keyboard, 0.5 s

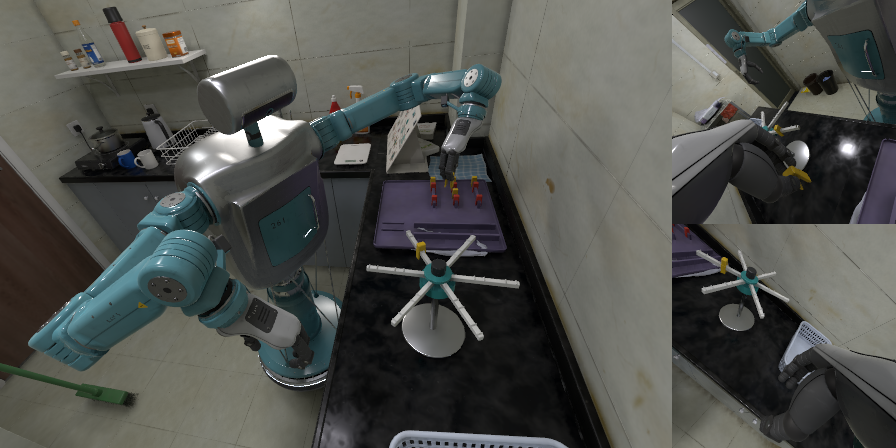R -161 453 259, -24 97 9, 95 26 -20, 52, tips 15 14 124, 21 80 125, 4 80 125. L 240 448 716, -1 100 1, 59 0 81, 10, tips 15 -34 124, 24 -59 126, 6 -59 126. Base. Camera 766, -9 62 78, 99 14 0

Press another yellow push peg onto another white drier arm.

L> a21 f2 s138 e7 x10
